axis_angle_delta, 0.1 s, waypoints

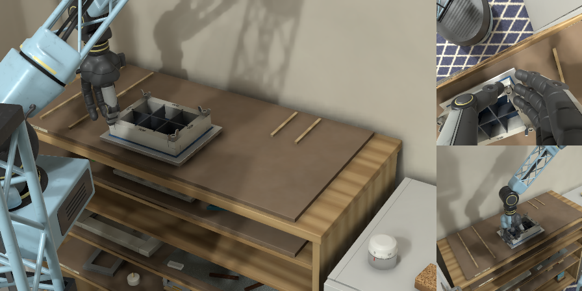R 613 49 94, 2 2 -100, 76 65 3, 18, tips 0 -22 176, 30 19 178, 0 19 178, -30 20 178. Camera -851 -687 1010, 80 25 -54, 25 -97 -6

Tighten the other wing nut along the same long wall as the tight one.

position: 0.0 0.0 0.0; rotation: -0.08 -0.14 -0.99 1.9; gripper: 0.9; thumb: 0.0 0.4 0.0; index: 0.0 -0.4 0.0; middle: 0.0 -0.4 0.0; ring: 0.0 -0.5 0.0
